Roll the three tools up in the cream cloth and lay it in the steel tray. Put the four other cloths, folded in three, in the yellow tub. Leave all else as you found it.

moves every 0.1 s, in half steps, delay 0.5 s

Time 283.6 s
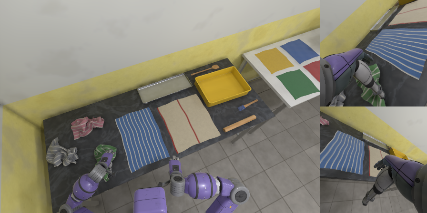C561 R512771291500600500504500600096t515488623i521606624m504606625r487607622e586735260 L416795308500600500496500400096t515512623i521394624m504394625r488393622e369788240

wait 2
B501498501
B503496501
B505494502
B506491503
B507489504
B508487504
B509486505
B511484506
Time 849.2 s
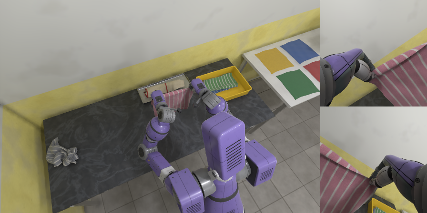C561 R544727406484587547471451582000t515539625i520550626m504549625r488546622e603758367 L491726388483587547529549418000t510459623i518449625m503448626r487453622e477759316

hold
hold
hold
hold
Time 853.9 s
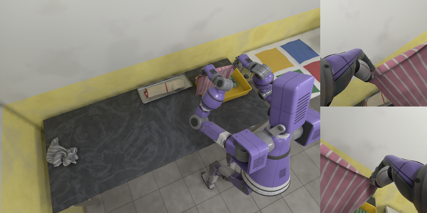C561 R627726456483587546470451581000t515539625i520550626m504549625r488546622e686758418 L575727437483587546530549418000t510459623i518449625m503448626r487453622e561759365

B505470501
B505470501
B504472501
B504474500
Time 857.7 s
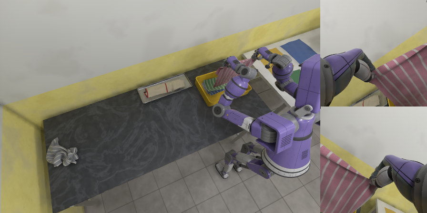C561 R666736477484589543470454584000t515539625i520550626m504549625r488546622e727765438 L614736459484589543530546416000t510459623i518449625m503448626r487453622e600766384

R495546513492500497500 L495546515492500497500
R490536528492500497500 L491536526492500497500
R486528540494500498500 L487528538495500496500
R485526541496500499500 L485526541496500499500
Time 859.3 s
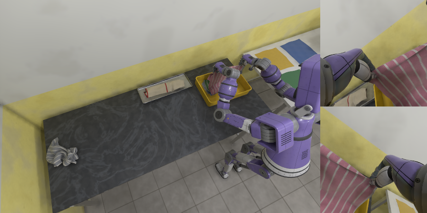C561 R660772496490595529469470590000t515539625i520551626m504549625r488546622e729775432 L608772478490595529532531410000t510459623i518449625m503448626r487453622e606774382

R491528526498500499500 L491528526498500499500
R493522519498500499500 L493522521
R495516513 L495514515
L498508506500500500500
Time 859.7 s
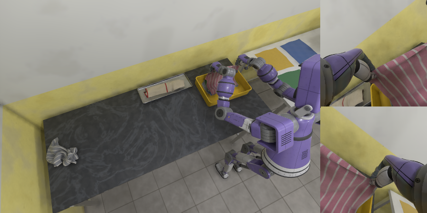C561 R657780504491596526468472591000t515539625i520551626m504549625r488546622e726774433 L605780486490596526532528409000t510459623i518449625m503448626r487453622e608773385

R499502502 L499502502
hold
hold
hold
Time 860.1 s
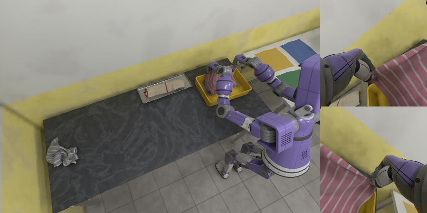C561 R655785509492597524468474591000t515539625i520551626m504549625r488546622e723773433 L603785491491597524532526409000t510459623i518449625m503448626r487453622e610771387

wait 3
R503504492 L501504490
R506508483 L504510482
R509514474 L508516473e489518477
R511520468 L510520467499500497500
R513526462 L512524462
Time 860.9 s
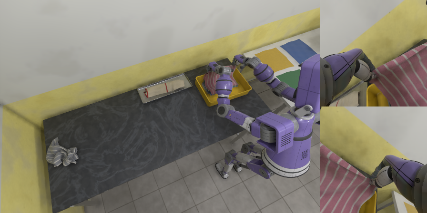C561 R655786510491597525468474591000t515539625i520551626m504549625r488546622e723773433 L603786492491597525532526409000t510459623i518449625m503448626r487453622e610771387

R514526460 L514526460
R516528461 L514528460
R515530463498498499500 L513530462
R513534462e528520480 L513534462
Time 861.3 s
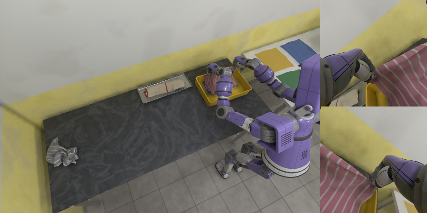C561 R656788506491596525468474591000t515539625i520551626m504549625r488546622e726777430 L604788487491597525532526409000t510459623i518449625m503448626r487453622e608775382

R513534464498500499500 L513534462
R513534464 L513534464498500499500
R512536466498500499500 L512536466496500499500
R511538468496500499500 L511538468
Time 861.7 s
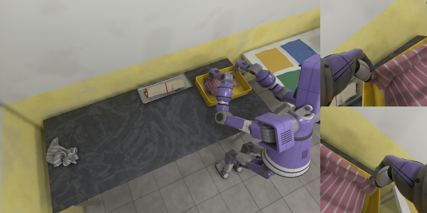C561 R659794497491596525468474591000t515539625i520551626m504549625r488546622e732783425 L607794479492597524532526409000t510459623i518449625m503448626r487453622e607782375

R513538471 L511540470
R510540472498500499500 L510540472496500499500
R509540474496500499500 L509540474
R511538476 L508538477
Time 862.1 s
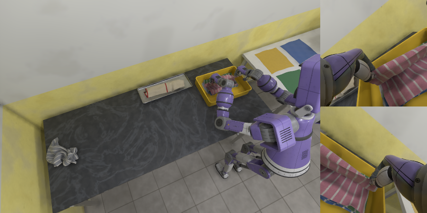C561 R662801489491597524468475591000t515539625i520551626m504549625r488546622e737787420 L610801471492597524532525409000t510459623i518449625m503448626r487453622e608787367

R509532482 L507534481
R505528487 L505526485
R503520491 L503518491
R502510494 L501510496
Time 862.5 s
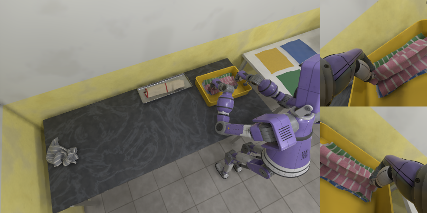C561 R664810483492597522468477592000t515539625i520551626m504549625r488546622e740791415 L613810465493597522533523408000t510459623i518449625m503448626r487453622e609791360

hold
hold
hold
R499490504 L499490502
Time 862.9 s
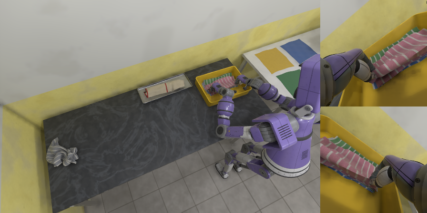C561 R666816479492597521467478592000t515539625i520551626m504549625r488546622e742793411 L614816461493597521532522408000t510459623i518449625m503448626r487453622e610793356

R497478508502500501500 L498478506
R496466511 L496466511
R495460515502500501500e494486523 L495458515501500503500e487484523
R493454521 L493454521
R491452524502500501500 L491452524502500501500
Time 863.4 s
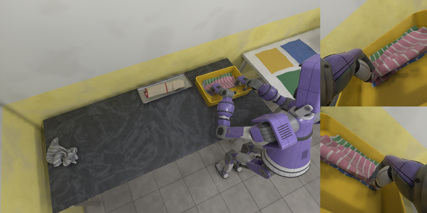C561 R666817479492598521467478592000t515539625i520551626m504549625r488546622e742793411 L614817460493597521532522408000t510459623i518449625m503448626r487453622e610793356

R490454528502500501500 L490454528502500501500
R489456530 L489456532
R487458536502500501500 L487458536502500501500
R487460538 L485460537
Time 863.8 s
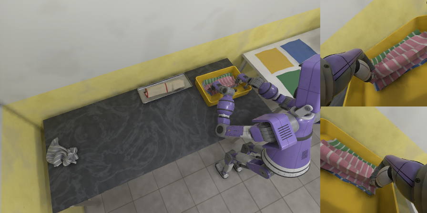C561 R665809482492597522468476592000t515539625i520551626m504549625r488546622e741791416 L613809463492597522532523408000t510459623i518449625m503448626r487453622e608790361

R486462540502500501500 L486462540502500501500
R486462540 L486462540
R486464540 L486464540
R484466539 L486466540
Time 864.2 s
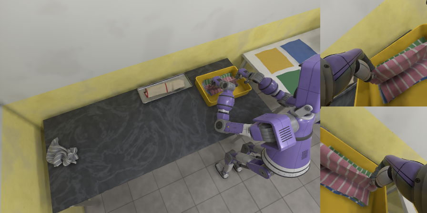C561 R663800488492597523468475591000t515539625i520551626m504549625r488546622e736786421 L611800469492597523532524409000t510459623i518449625m503448626r487453622e607786369

R485468543 L485468543
R484472545 L484472545
R483484547 L483484547
R482494549 L482494549
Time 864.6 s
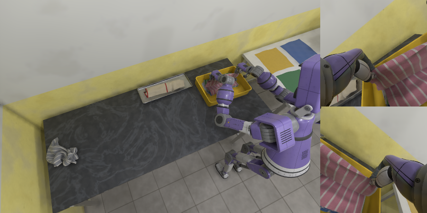C561 R660792496491597524468474591000t515539625i520551626m504549625r488546622e730781427 L608791478491597524532525409000t510459623i518449625m503448626r487453622e607780377

R484502545 L484502545
R486504540 L486506540
R489506530 L489508530
R493506521 L493506521
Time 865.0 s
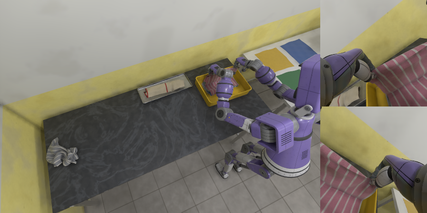C561 R656785506492597524468475591000t515539625i520551626m504549625r488546622e724774432 L605785488491597524532525409000t510459623i518449625m503448626r487453622e609772386

R497504509 L497504509
hold
hold
R500500500
